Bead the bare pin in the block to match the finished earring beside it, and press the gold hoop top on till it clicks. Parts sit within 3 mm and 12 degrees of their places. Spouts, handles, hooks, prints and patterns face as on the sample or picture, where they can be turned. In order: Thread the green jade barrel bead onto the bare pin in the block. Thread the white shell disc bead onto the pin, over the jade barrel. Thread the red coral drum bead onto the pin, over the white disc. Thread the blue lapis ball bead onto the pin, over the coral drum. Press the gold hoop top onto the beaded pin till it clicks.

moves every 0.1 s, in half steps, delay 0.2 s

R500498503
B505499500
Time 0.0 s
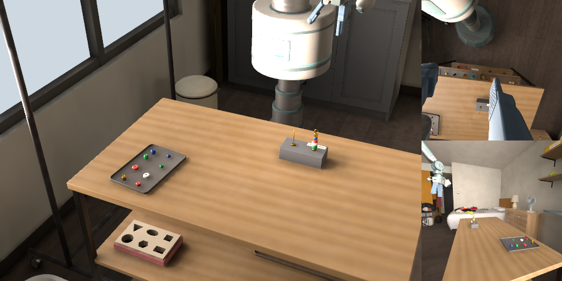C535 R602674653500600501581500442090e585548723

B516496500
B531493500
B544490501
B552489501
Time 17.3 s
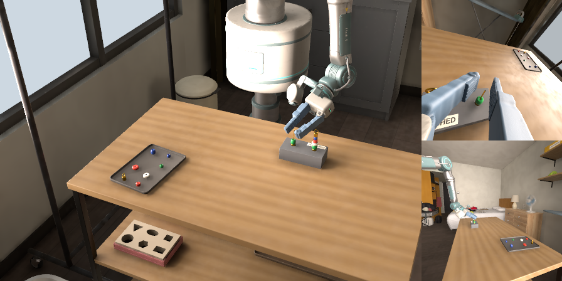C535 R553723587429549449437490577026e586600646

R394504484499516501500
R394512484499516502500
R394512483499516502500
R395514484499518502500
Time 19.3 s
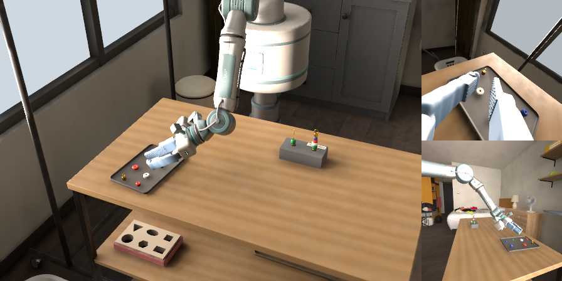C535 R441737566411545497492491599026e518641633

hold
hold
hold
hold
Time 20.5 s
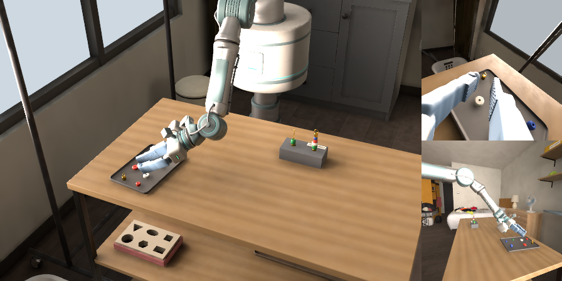C535 R439738566411545497492491599026e518643633

R501526504
R502528502
R502520502
R501514504
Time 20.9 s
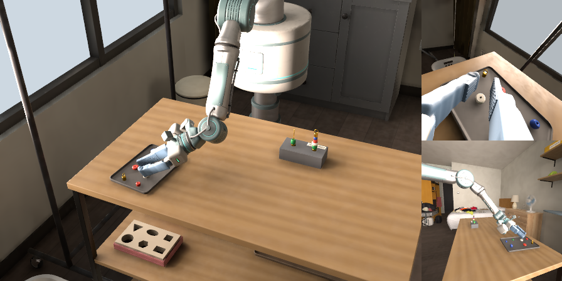C535 R439743566411545497492491599026e518649634

R499508504
R499508504
hold
hold
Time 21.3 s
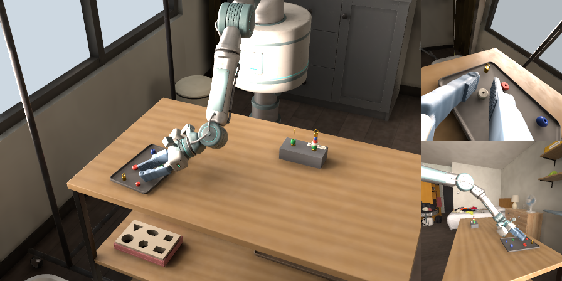C535 R439747566411545497492491599026e518652634

hold
R500498502500500500491
hold
hold
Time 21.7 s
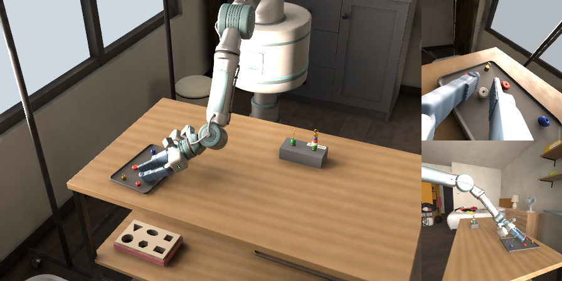C535 R439747566411545497492491599026e518652634

hold
hold
R501496504498500500497
hold
R499498504500500500500
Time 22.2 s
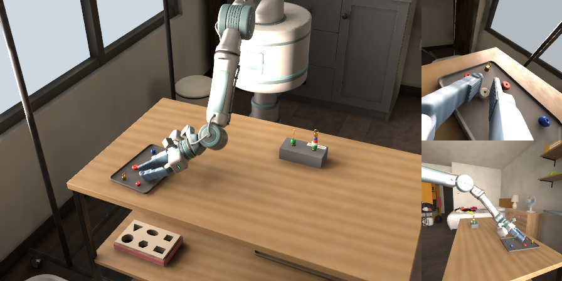C535 R439747566411545497492491599019e518652634

hold
hold
R501486504
R507474505
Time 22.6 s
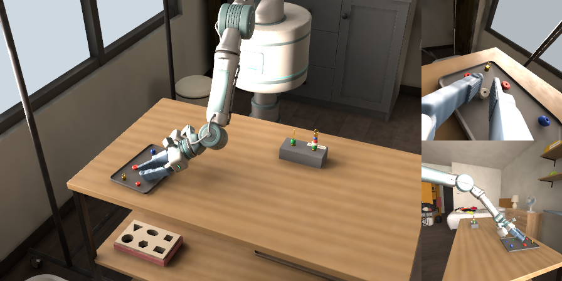C535 R439747566411545497492491599019e518652634

R529460509500496500500
R555456513500494500500
R579462515500490500500
R572476515500490500500
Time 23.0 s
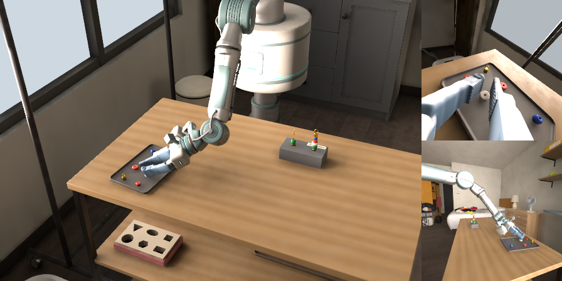C535 R445740567411545494489491599016e521640632

R537488510
hold
hold
R492494500500492500510
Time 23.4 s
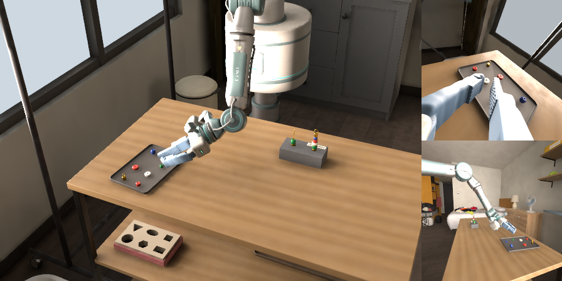C535 R455737568411545490484491598016e526633632

R484492498500482500500
R474492497500476500500
R468494495500472500500
R466494494500470500500
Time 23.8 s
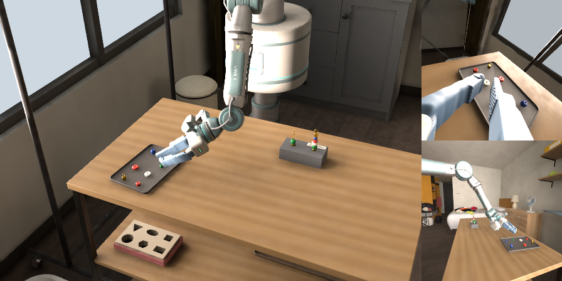C535 R452737568413545480473491596026e522629633

R467496495500470500500
R465500494501476498500
R464506498499484497500
R469506500498492499500
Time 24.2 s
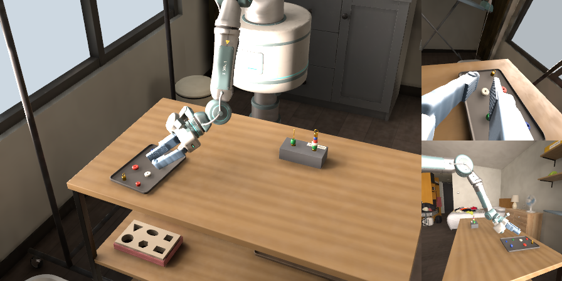C535 R444737566419545463454491588026e514626636

R478504500
R488500499
R496498502
hold
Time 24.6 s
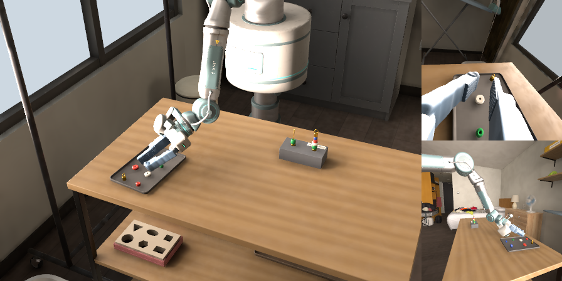C535 R439738565421546460451491587026e510628638

hold
R502506501
R502518501
R502526501
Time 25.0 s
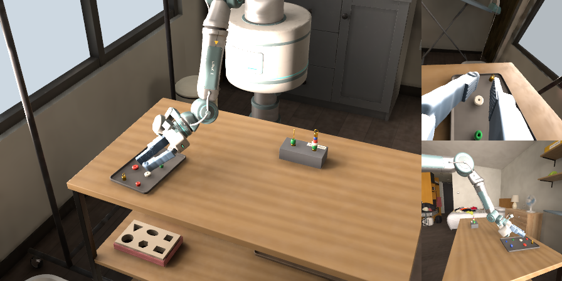C535 R439739565421545460451491587026e510628637

R503526502
R503520502
R501514503
R501508503
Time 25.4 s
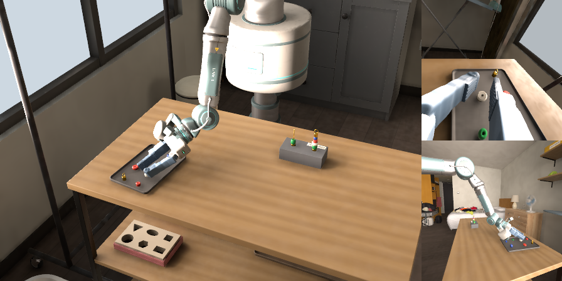C535 R439746565421545460451491587026e510634637

R501506503
R501504503
hold
hold
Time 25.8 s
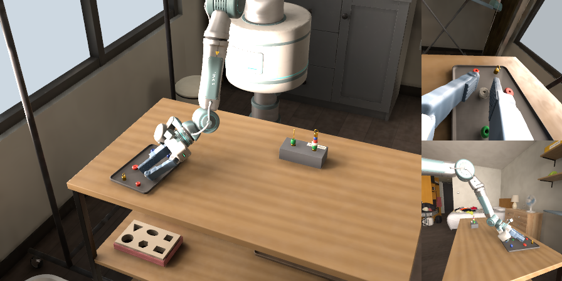C535 R440747565421545460451491587026e510636637

hold
R499498502500500500490
hold
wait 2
R501496503
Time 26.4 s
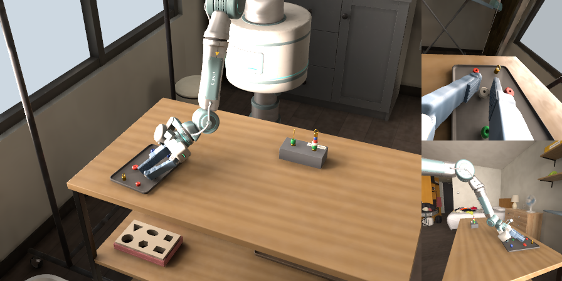C535 R439747565421545460451491587019e510636637

hold
hold
R501484503
R507472504
R531462508
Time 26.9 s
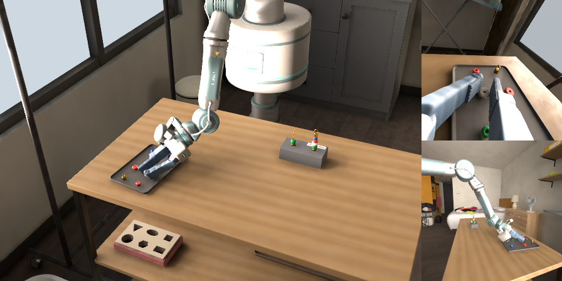C535 R440745565421545460451491587019e510635637

R556458513500498500500
R578464516
R591474518500498500500
R597478520
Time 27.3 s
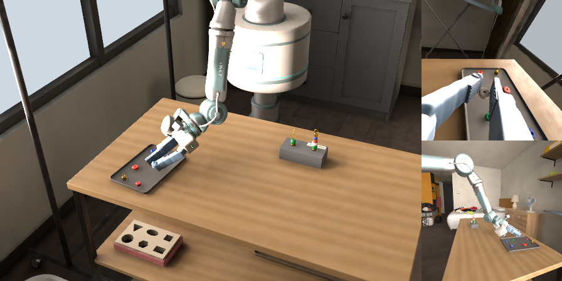C535 R453738568421545458450492586019e516625636

R597478521500498500500
R597478521
R597478521500498500500
R598478520
